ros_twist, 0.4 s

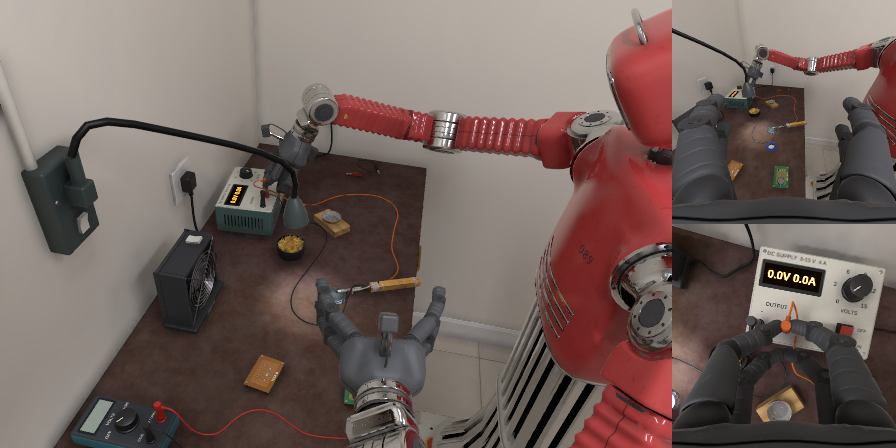R 717 -276 881, 43 13 -89, 29 -96 0, 4, tips 19 -7 146, 18 13 146, -18 4 145, -18 -5 145. L 414 255 1091, 14 -99 -10, -99 -14 1, 126, tips 18 74 147, 18 -74 147, -18 -74 147, -18 74 147. Camera 411 705 1553, 12 -78 -61, -98 -19 6

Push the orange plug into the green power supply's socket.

right_twist: {linear: {x: -0.001, y: -0.002, z: -0.023}, angular: {x: 0.00, y: 0.00, z: 0.00}}
right_gripper: {position: 0.000}
right_thumb: {thumb_x: 0.000, thumb_y: 0.010, thumb_z: -0.010}
right_index: {index_x: 0.000, index_y: -0.013, index_z: -0.021}
right_middle: {middle_x: 0.000, middle_y: -0.011, middle_z: -0.021}
right_ring: {ring_x: 0.000, ring_y: 0.011, ring_z: -0.021}
left_twist: {linear: {x: 0.000, y: 0.000, z: 0.000}, angular: {x: 0.00, y: 0.00, z: 0.00}}
left_gripper: {position: 0.126}
left_thumb: {thumb_x: 0.000, thumb_y: 0.000, thumb_z: 0.000}
left_index: {index_x: 0.000, index_y: 0.000, index_z: 0.000}
left_middle: {middle_x: 0.000, middle_y: 0.000, middle_z: 0.000}
left_ring: {ring_x: 0.000, ring_y: 0.000, ring_z: 0.000}
